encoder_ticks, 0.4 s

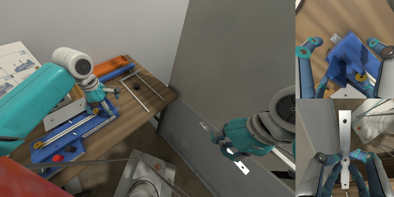R joints -6 -2 -21 113 -5 -108 -77, 281 -174 126, 0 -1 -100, -8 100 -1, 20, tips 0 -14 122, 19 0 123, 0 19 123, -16 0 123. L joints -8 7 -8 108 7 -97 66, 294 281 80, 2 -2 -100, -52 -85 0, 105, tips 0 59 123, 59 0 123, 0 -59 124, -62 0 123. Torso joints 651. Base. Head 20 55. Camera 143 25 455, 54 20 -82, 34 -94 0
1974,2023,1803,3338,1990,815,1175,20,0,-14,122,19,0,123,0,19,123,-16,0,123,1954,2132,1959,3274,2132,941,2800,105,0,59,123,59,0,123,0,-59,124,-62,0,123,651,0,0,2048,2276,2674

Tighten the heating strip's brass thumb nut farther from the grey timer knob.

1974,2024,1804,3339,1991,814,1174,5,0,-7,118,6,0,117,0,6,117,-4,0,116,2004,2125,1964,3226,2127,942,2804,105,0,59,123,60,0,124,0,-59,123,-57,0,123,651,0,0,2048,2275,2674
